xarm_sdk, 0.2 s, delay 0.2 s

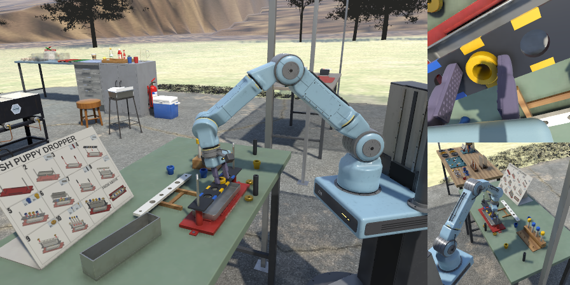R 601 -7 92, -16 19 -97, 77 64 0, 42. Camera 799 1012 596, -17 -93 -33, -98 19 -2
arm.set_servo_cartesian([600.6, -7.4, 92.5, -180.0, -14.8, 130.0])
arm.set_gripper_position(491)

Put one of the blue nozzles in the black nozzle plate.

arm.set_servo_cartesian([601.9, -6.6, 99.8, -180.0, -14.7, 130.0])
arm.set_gripper_position(579)
